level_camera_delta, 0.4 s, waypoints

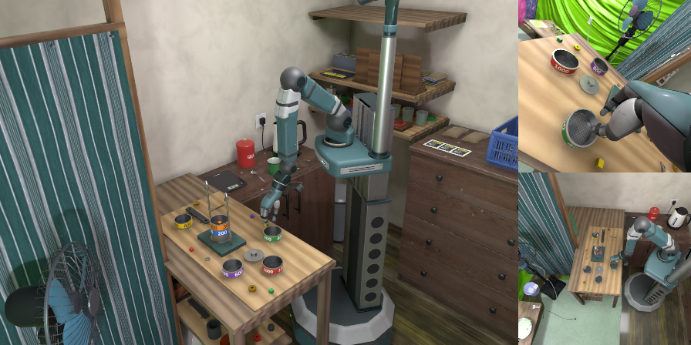R -3 1017 1511, 0 100 0, -79 0 -61, 10, tips 15 29 124, 15 64 126, 6 43 74. Base. Camera 1116, -2 46 89, 100 5 0

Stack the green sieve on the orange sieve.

R507510499500499500499t500500500i500500500m500499499 B500500500
